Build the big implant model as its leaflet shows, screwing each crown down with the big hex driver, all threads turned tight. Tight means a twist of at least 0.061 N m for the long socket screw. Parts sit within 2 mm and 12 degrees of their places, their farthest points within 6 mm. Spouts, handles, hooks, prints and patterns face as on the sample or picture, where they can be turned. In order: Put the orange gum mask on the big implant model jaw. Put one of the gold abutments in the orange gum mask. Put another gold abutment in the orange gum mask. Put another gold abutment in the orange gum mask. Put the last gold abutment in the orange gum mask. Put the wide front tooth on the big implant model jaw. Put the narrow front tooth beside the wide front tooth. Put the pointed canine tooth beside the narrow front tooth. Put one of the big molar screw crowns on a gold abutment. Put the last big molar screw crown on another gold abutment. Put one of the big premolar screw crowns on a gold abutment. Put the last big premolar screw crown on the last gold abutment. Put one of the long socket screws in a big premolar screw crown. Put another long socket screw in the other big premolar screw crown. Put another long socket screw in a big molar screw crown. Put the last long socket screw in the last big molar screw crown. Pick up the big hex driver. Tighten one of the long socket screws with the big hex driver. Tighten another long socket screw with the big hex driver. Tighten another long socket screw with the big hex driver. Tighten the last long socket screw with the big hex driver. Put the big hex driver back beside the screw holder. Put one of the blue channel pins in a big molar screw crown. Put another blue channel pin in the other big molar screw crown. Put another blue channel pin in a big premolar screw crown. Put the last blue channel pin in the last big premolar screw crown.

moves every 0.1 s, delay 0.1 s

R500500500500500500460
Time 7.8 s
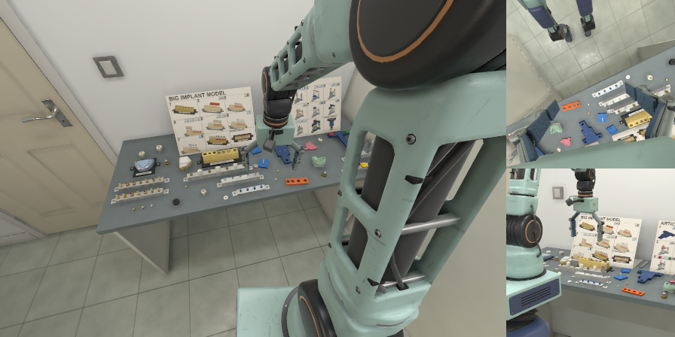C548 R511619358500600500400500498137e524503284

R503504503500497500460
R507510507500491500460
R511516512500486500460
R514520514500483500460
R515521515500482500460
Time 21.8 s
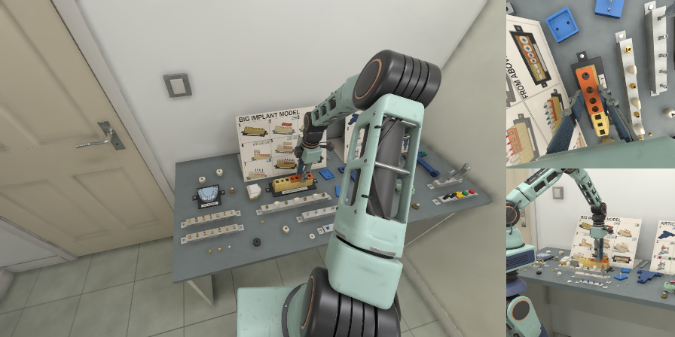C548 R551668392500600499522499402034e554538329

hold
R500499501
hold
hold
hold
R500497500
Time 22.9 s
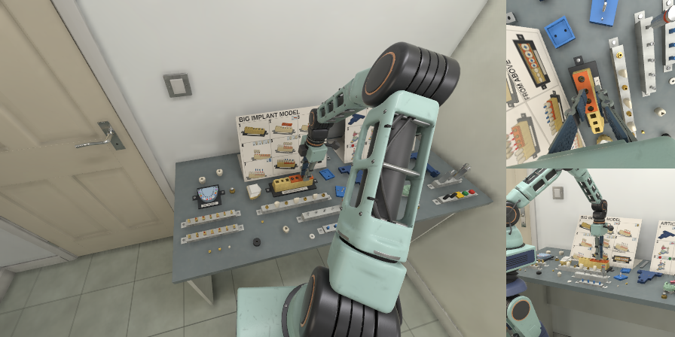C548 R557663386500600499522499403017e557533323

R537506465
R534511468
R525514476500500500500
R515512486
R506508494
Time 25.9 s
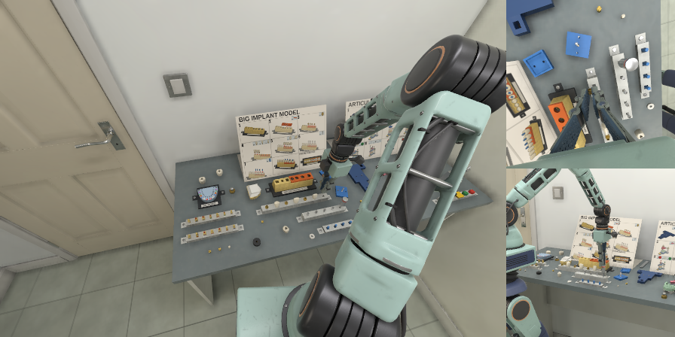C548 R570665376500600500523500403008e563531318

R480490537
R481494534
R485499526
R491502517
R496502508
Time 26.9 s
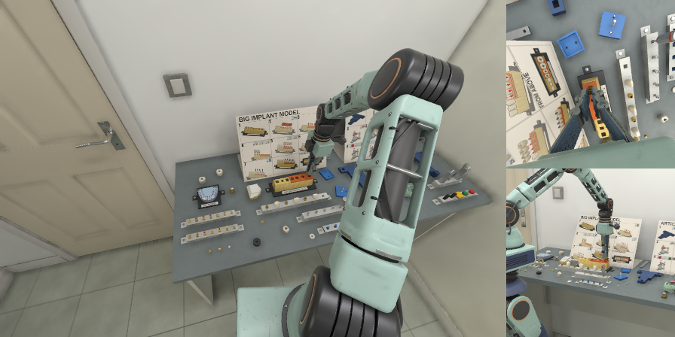C548 R560661394500600500523500403008e559537326

R500505500
R500506500
R500506500
R500507500
R500507500
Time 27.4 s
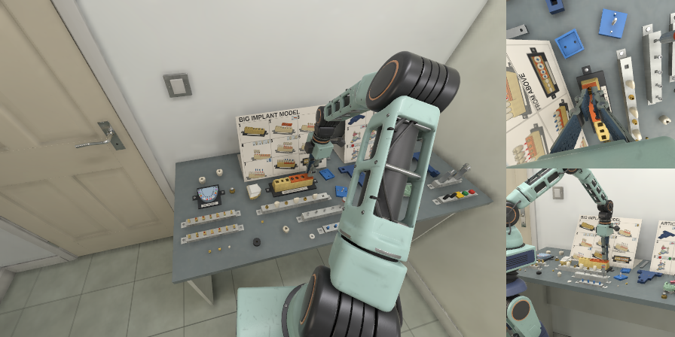C548 R560664394500600500523500403008e559539327

R500507500
hold
hold
R500501500
R500500500500500500510
R500500500500500500509
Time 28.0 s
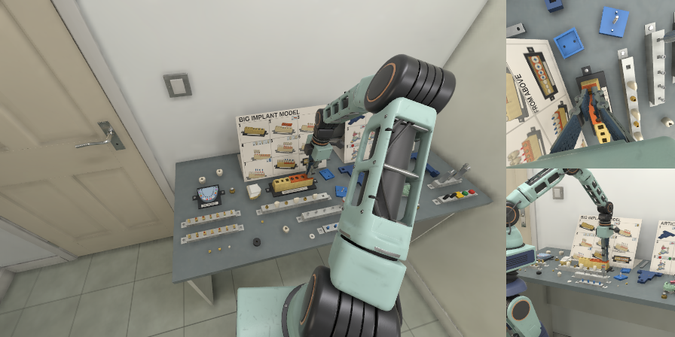C548 R560666394500600500523500403008e559539328

hold
hold
hold
hold
R500496500
R500493498
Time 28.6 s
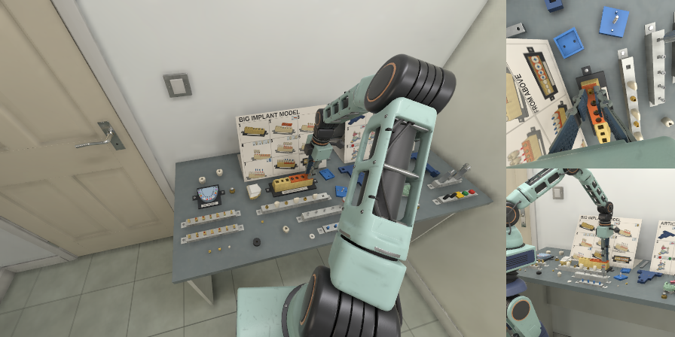C548 R560665394500600500523500403017e559539327

R498490490
R494490480
R490495467
R487502457
R487508454
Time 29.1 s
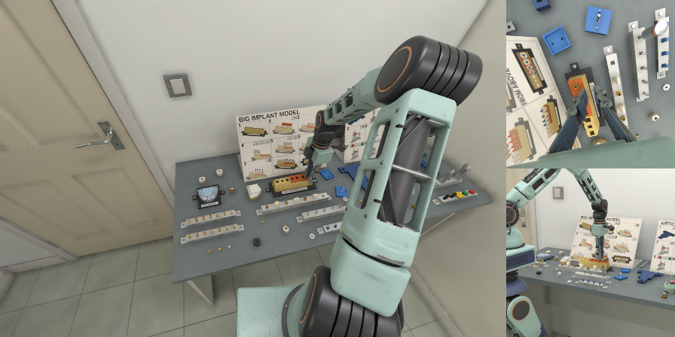C548 R556663381500600500523500403017e557529320

R488512458
R491513470
R495512482
R498507493
R499503498
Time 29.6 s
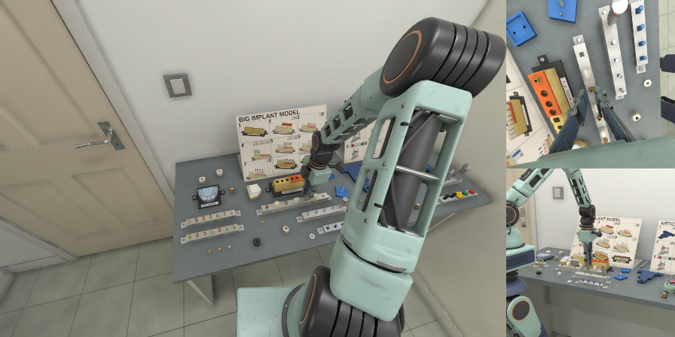C548 R552668367500600500523500403017e555526317

hold
hold
R500501500
R500504500
R500507500
R500509500
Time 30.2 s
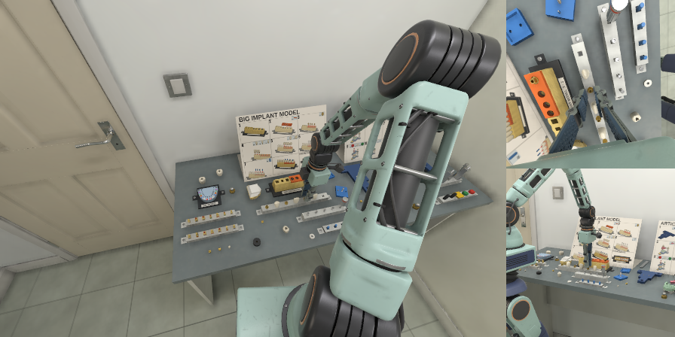C548 R552670367500600500523500403017e555527319

R501506500
R501502500
R500500500
R500500500500500500482
hold
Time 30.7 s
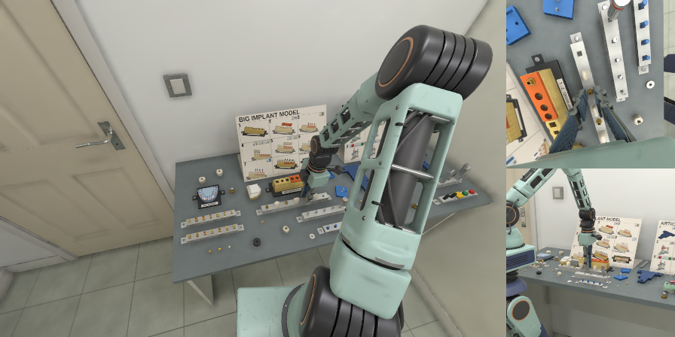C548 R552672367500600500523500403016e555528320

R500500500
hold
hold
hold
R500495500
R500490501
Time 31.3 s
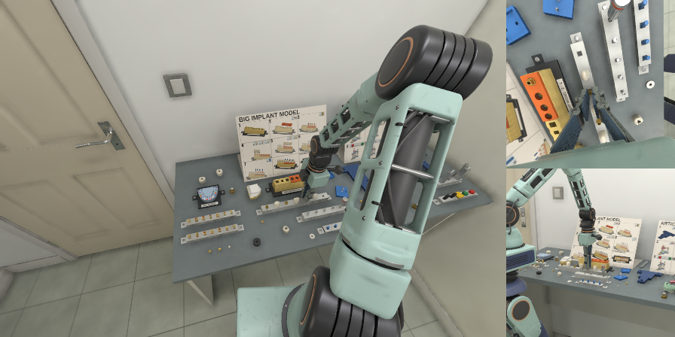C548 R552672367500600500523500403008e555528319

R500485508
R501483518
R501484531
R501486540
R500490542
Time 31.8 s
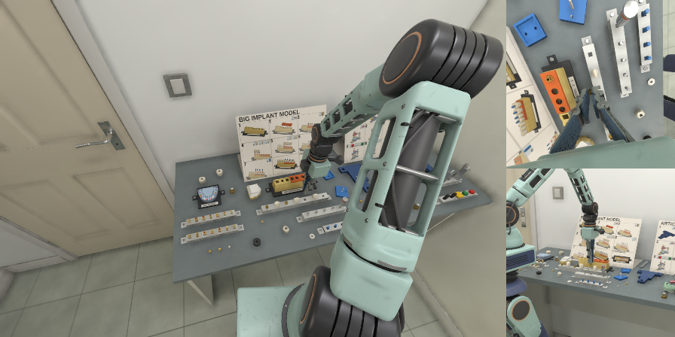C548 R553663377500600500523500403008e555529320

R500494539
R500499529
R500503519
R500503508
hold
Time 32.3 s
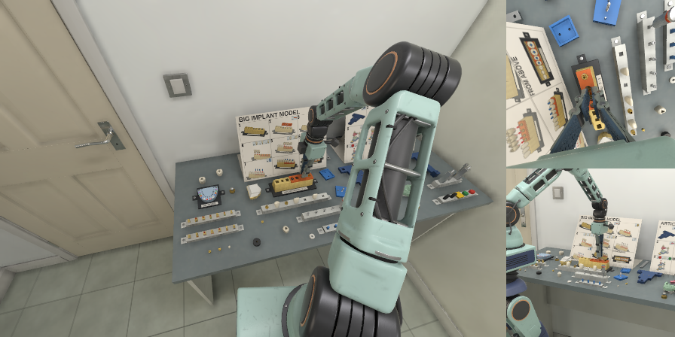C548 R553662392500600499523500403008e555535326

R501500500
hold
hold
R500501500
R500503500
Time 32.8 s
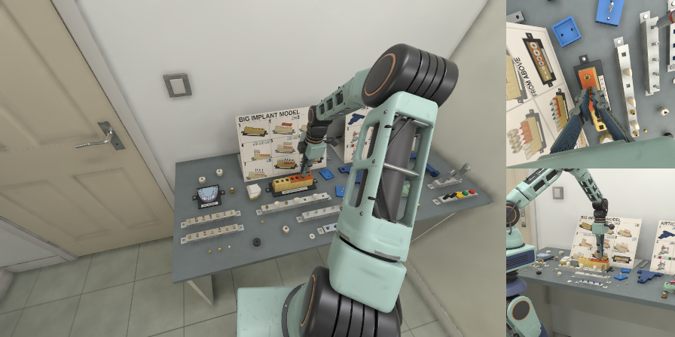C548 R553662393500600500523500403008e555535326

R500506500
R500509500
R500510500
R500509500
R500505500
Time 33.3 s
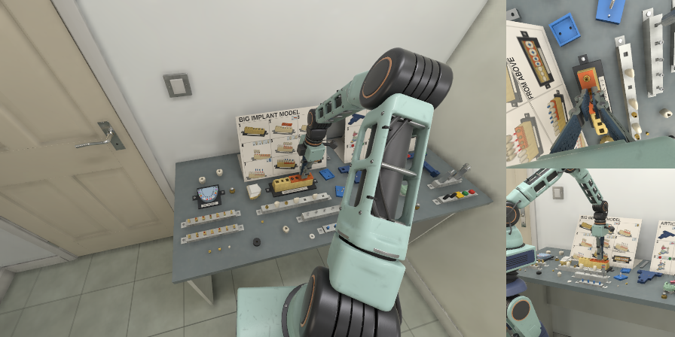C548 R553666393500600500523500403008e556538328

hold
hold
R500501500
R500500500500500500510
R500500500500500500509
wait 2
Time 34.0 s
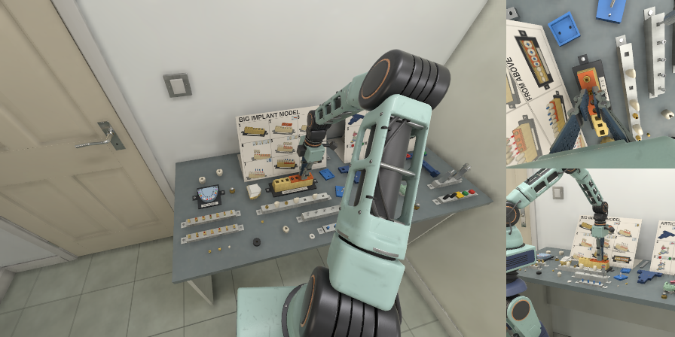C548 R553666393500600500523500403017e556538328

hold
hold
R500496500
R499492499
R495488493
R490486485
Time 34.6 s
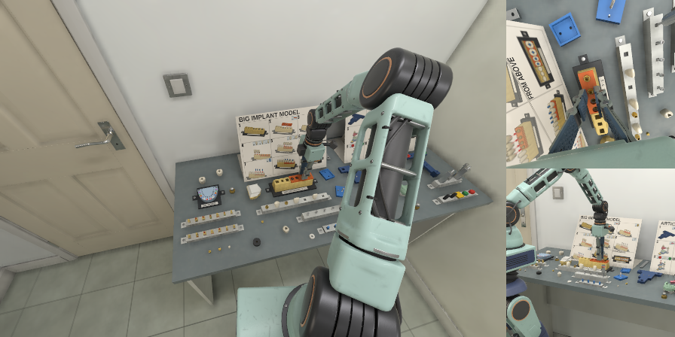C548 R552664392500600500523500403017e555535326

R482490473
R475496464
R472502460
R472506459
R474511461
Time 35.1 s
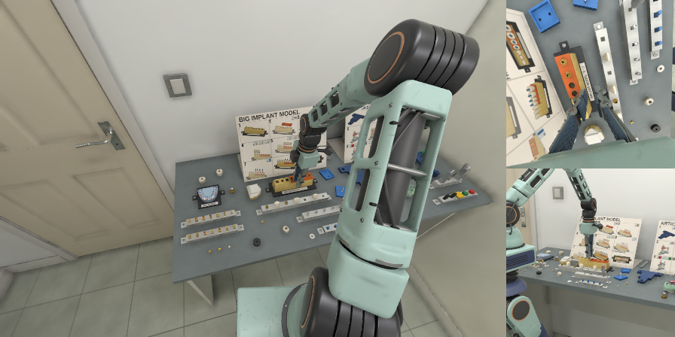C548 R541661375500600500523500403017e548524318

R477514466
R484514477
R491513487
R497509495
hold
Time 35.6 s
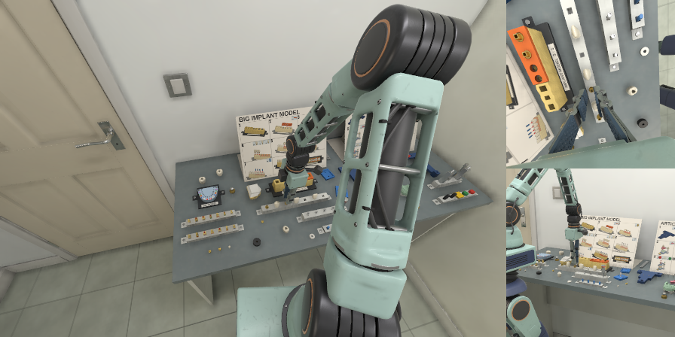C548 R532668362500600500523500403017e543523319

hold
hold
R500501501
R500503501
R500506501
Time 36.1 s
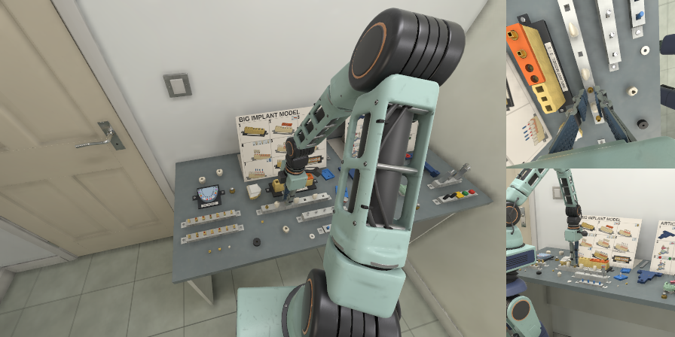C548 R532669362500600500523500403017e543524319

R500508500
R500506499
hold
hold
R500500500500500500482
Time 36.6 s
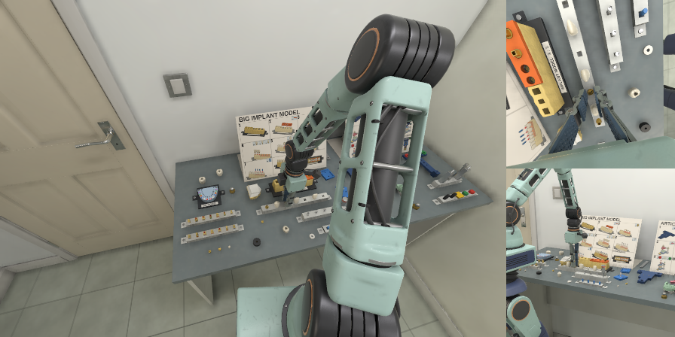C548 R532672362500600500523500403017e543525321

hold
hold
hold
hold
hold
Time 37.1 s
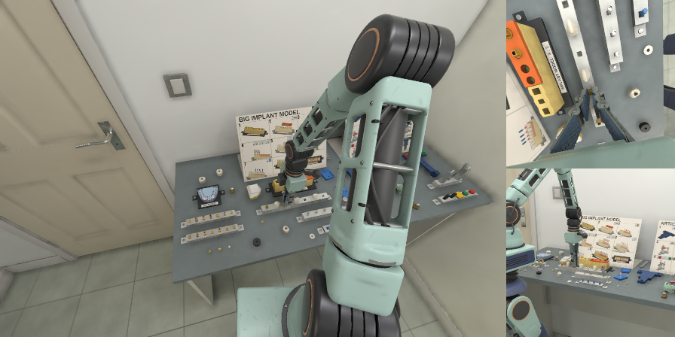C548 R532672362500600500523500403008e543525321

R500495501
R500490502
R505484510
R510480520e506496494
R517481533e510503501
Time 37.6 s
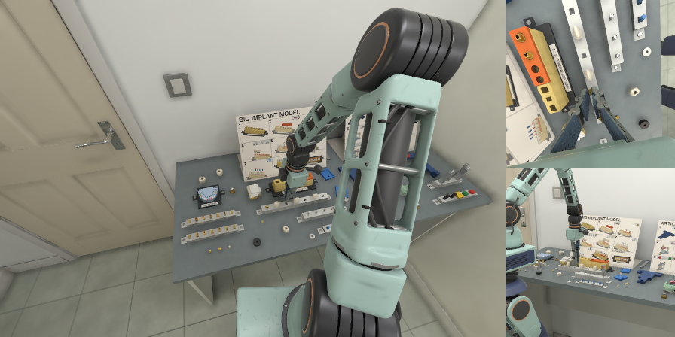C548 R534665367500600500523500403008e544523318

R521486543e513511509
R523492547e514517514
R522496545e512520516
R517501534e508518514
R511504522
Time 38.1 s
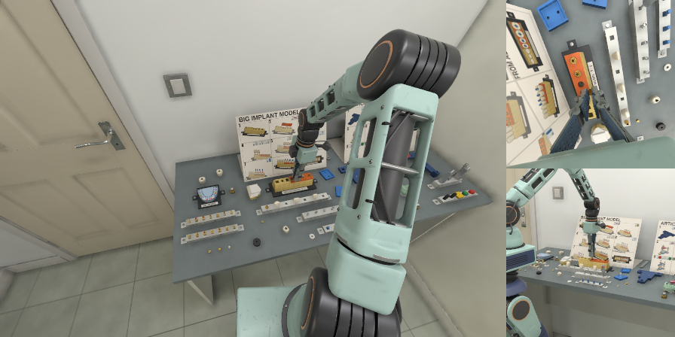C548 R545661389499600499523499403008e551532325

R505503510
hold
R500500500
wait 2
R500501499
R499503499
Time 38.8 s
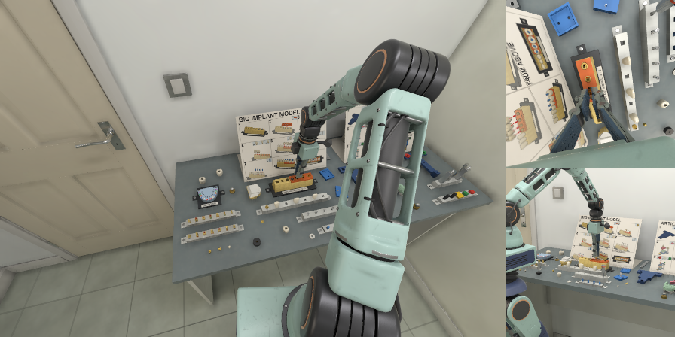C548 R546662391500600500523500403008e552534326

R499506500
R500509500
R500510500
R500509500
R500506500
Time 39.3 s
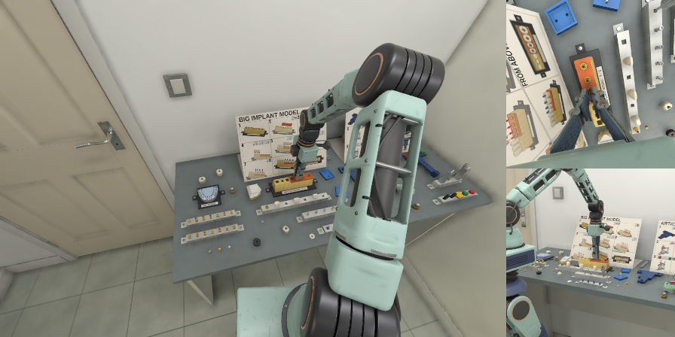C548 R546666391500600500523500403008e552536328

hold
hold
R500501500
R500500500500500500510
R500500500500500500509
hold
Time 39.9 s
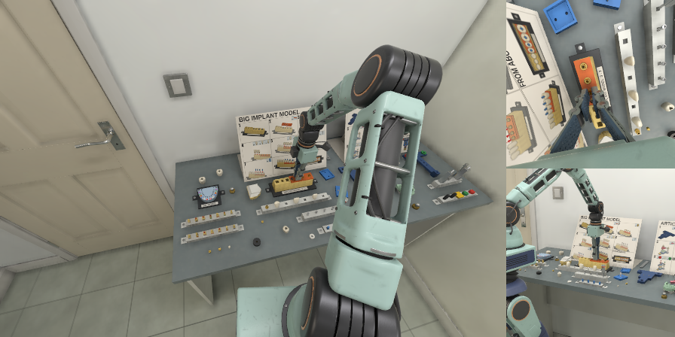C548 R546666391500600500523500403016e552536328

hold
hold
hold
R500496500
R499492499
R493489493
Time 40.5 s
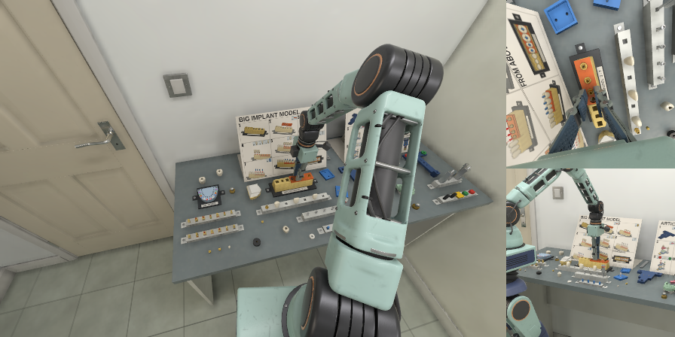C548 R546664391500600500523500403017e552535327

R486489485
R476490477
R468493469
R463497465
R463500465
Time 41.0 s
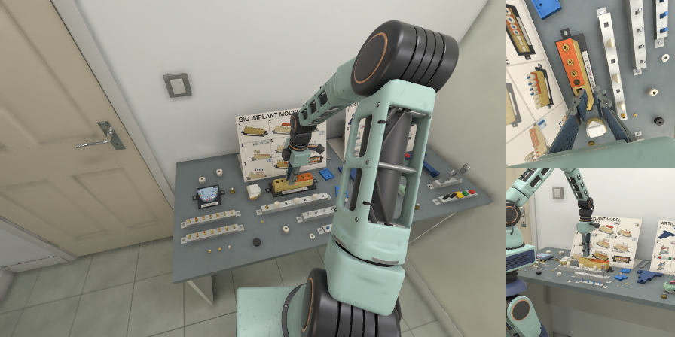C548 R532660378500600500523500403017e544525320

R463503465
R465506465
R467510467
R471513472
R480515481
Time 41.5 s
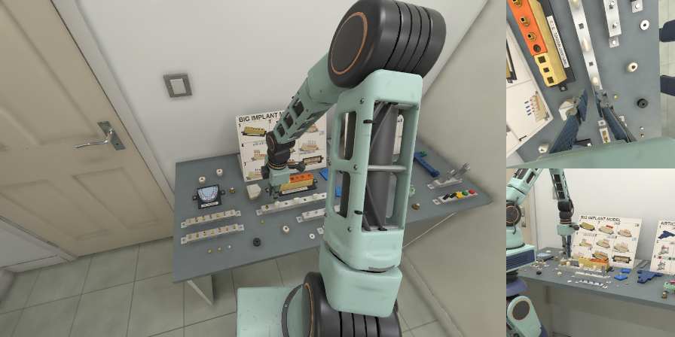C548 R514665360500600500523500403017e532521317

R489515489
R496509496
R499503499
hold
hold
R501501501
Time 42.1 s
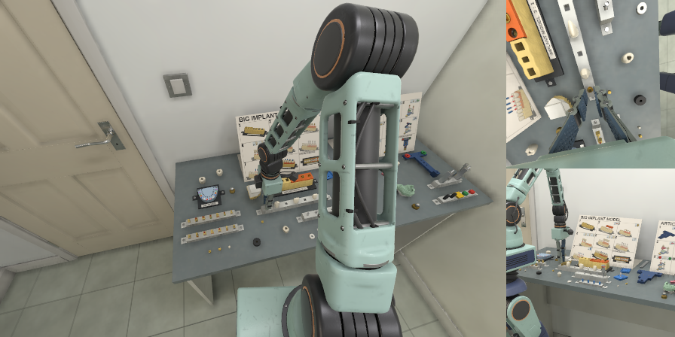C548 R511669357500600500523500403017e530522319

R501503501
R500507500
R500509500
R500506500
hold
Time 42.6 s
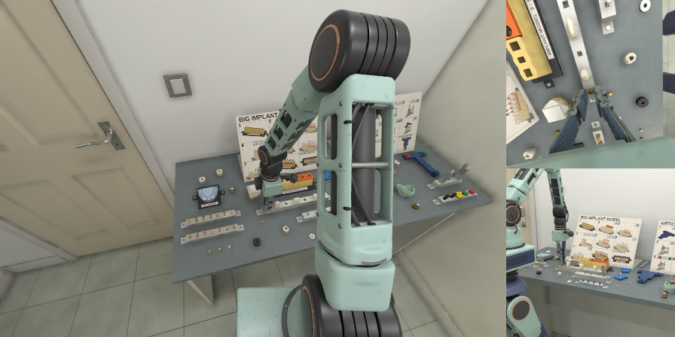C548 R511672357500600500523500403017e529524321

hold
R500500500500500500482
hold
hold
hold
hold
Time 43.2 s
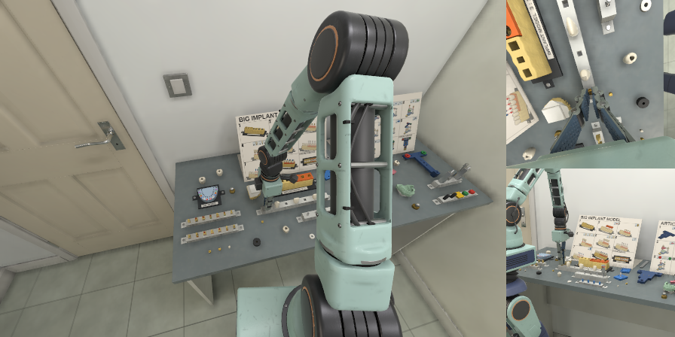C548 R511672357500600500523500403008e529524321

hold
R501495500
R501489501
R503482503
R507477507
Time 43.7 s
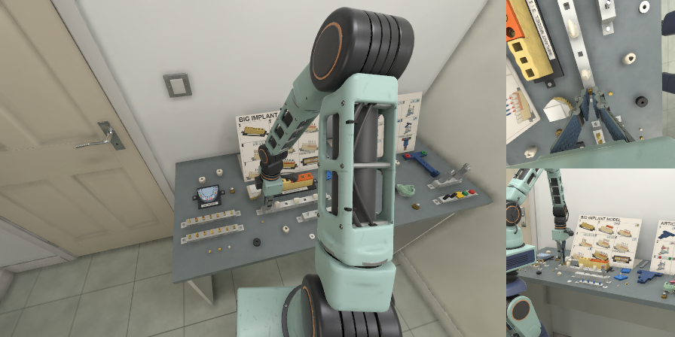C548 R512668358500600500523500403008e531522318

R516477518
R524480527
R529487533
R531493535
R532499536
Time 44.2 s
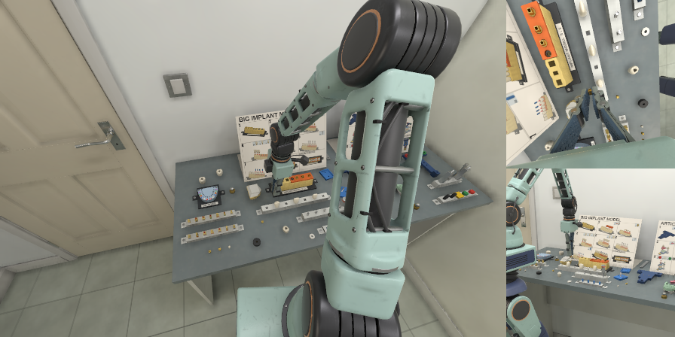C548 R523658370500600499523499403008e541522318

R532502536
R530505534
R527507530
R520508522
R512507513
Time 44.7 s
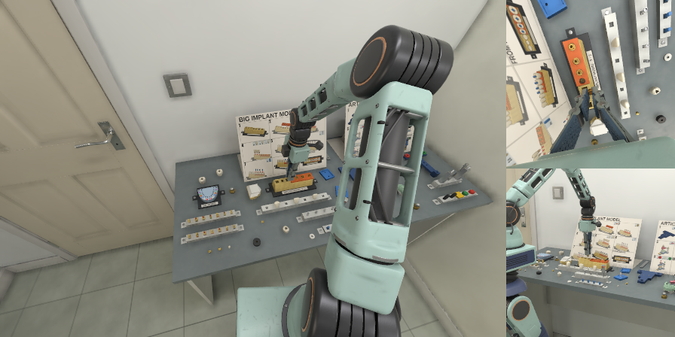C548 R539660388499600499523499403008e549532325

R505504506
hold
hold
hold
R499502499
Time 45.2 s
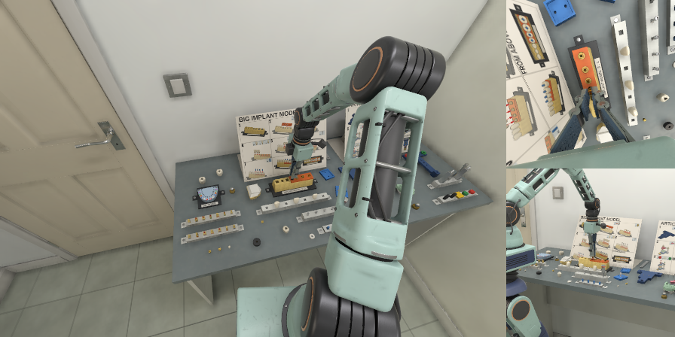C548 R541662390500600500523500403008e549533326

R499504499
R499506499
R500508500
R500510500
R500509500
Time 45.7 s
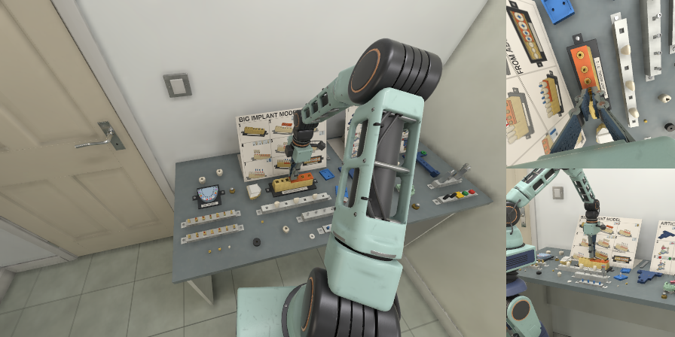C548 R541665390500600500523500403008e549535328

R500506500
hold
hold
R500501500
R500500500500500500510
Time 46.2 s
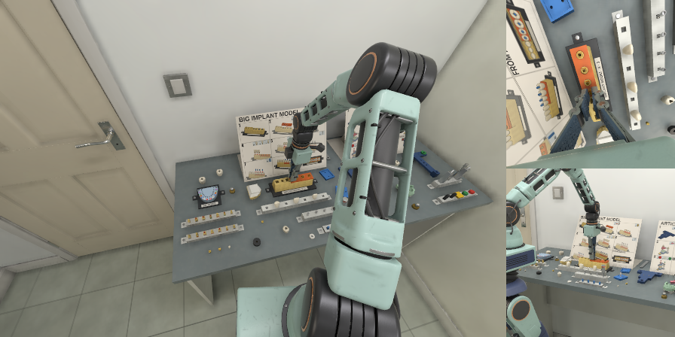C548 R541666390500600500523500403008e549535328

R500500500500500500509
hold
hold
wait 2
R500496500
R500492499500500500514
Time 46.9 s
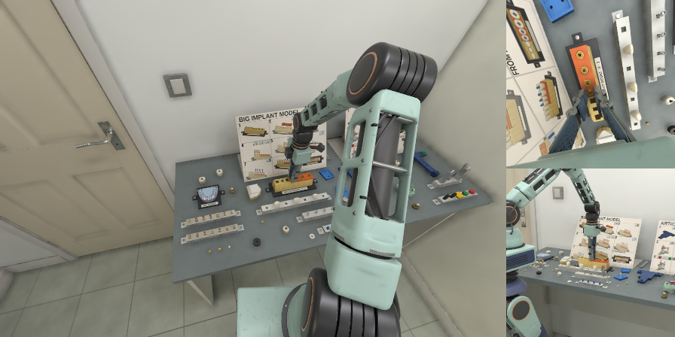C548 R541666390500600500523500403017e549535328

R500489492
R501489482
R502493470
R502498461
R502502458
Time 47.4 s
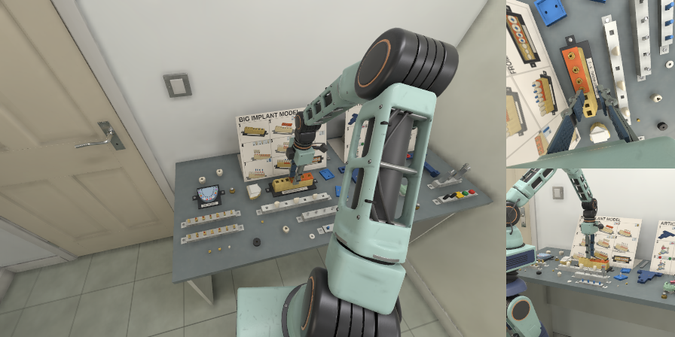C548 R541662380500600500523500403031e549526320

R502505461
R502508471
R501508483
R500505493
R500502498
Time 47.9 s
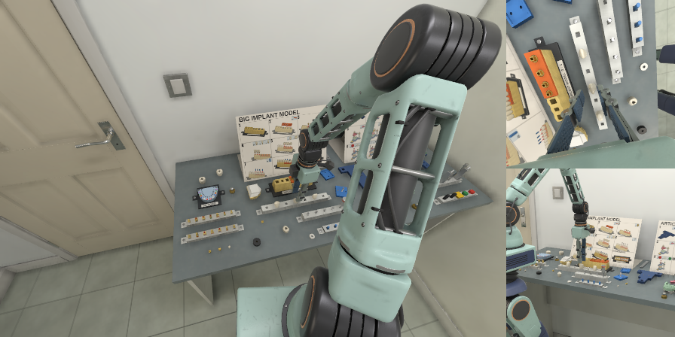C548 R542665365500600500523500403031e549523316

hold
hold
R500501500
R501504500
R501509500
R500513500
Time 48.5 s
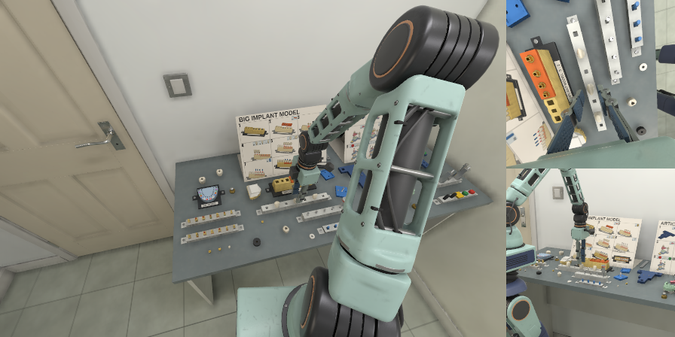C548 R542666365500600500523500403031e550524317

R500515500
R499514500
R499509500
R500503500
hold
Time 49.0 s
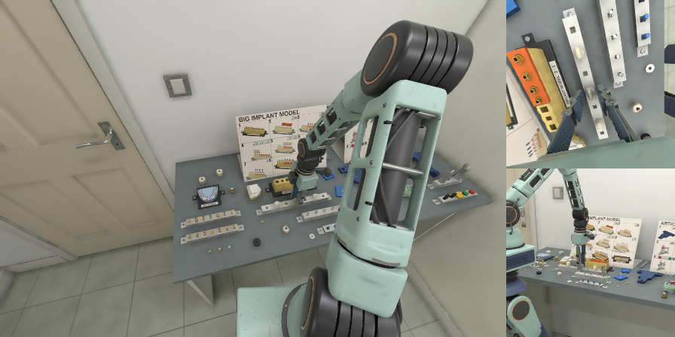C548 R542673364500600500523500403031e549527321

R500500500500500500468
R500500500
hold
hold
hold
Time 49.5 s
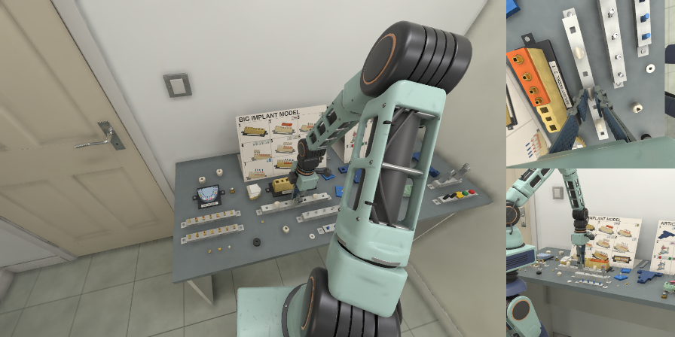C548 R542673364500600500523500403016e549527321

hold
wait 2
R500496500
R500492500
R500486500
R499481501
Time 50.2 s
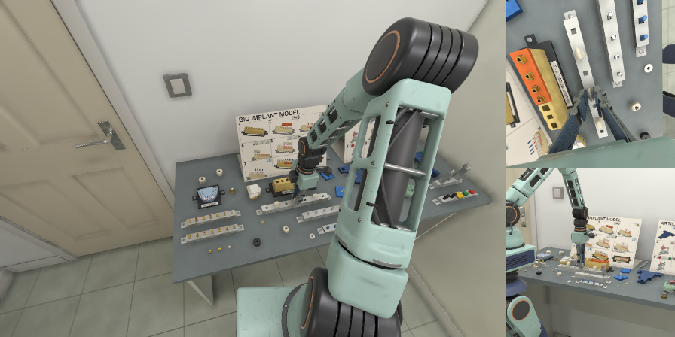C548 R542669364500600500523500403016e549525319

R493479508
R485480517
R477483527
R472486533
R471491533
